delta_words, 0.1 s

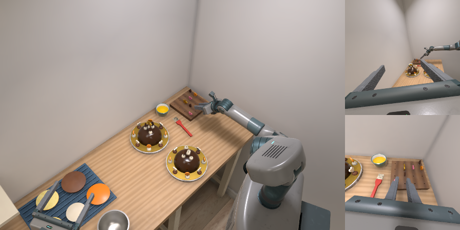R 225 1345 1263, -47 65 60, 79 1 61, 26. L -312 1005 502, 27 7 96, 96 8 -28, 128. Base. Camera 2342, 3 75 66, 100 -5 0

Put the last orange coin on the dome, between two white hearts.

R right 5 down 12 away 72 cw 9 L right 0 tipaway 0 B500500500
